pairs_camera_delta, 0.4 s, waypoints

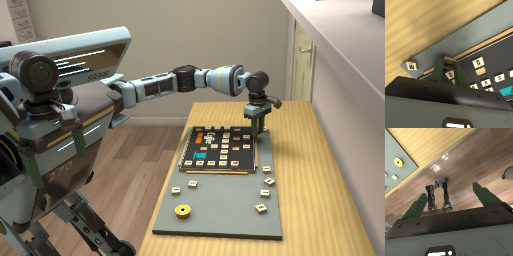R -278 81 726, 7 90 44, -47 42 -78, 110. L 264 15 1380, 9 90 43, -77 33 -55, 26. Base. Camera 1505, -7 -90 -44

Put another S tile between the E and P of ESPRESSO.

R: position x=+0 y=+0 z=+0 | L: position x=-80 y=-27 z=+46 rotation rx=+2.7 ry=+28.9 rz=+13.9 grip=-26 | base forward=+0 left=+0 turn_left=+0.0
